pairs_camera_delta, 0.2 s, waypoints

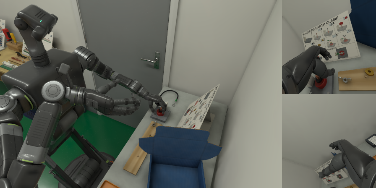R -48 -8 614, 77 -31 56, 61 61 -50, 96, tips 15 -12 123, 21 106 124, 4 106 125, -13 107 122, -28 104 102. L 114 114 1152, 32 90 31, -91 19 38, 39, tips 15 -20 124, 23 -74 125, 6 -74 125, -10 -40 67, -21 -39 60. Base. Camera 962, 0 -75 -66

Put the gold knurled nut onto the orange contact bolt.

R: position x=+0 y=+0 z=+0 | L: position x=-16 y=+26 z=-34 rotation rx=-2.4 ry=-1.3 rz=-2.3 grip=+1 thumb thumb_x=+0 thumb_y=+0 thumb_z=+0 index index_x=+0 index_y=+0 index_z=+0 middle middle_x=+0 middle_y=+0 middle_z=+0 ring ring_x=+0 ring_y=+0 ring_z=+0 little little_x=+0 little_y=+0 little_z=+0 | base forward=+0 left=+0 turn_left=+0.0
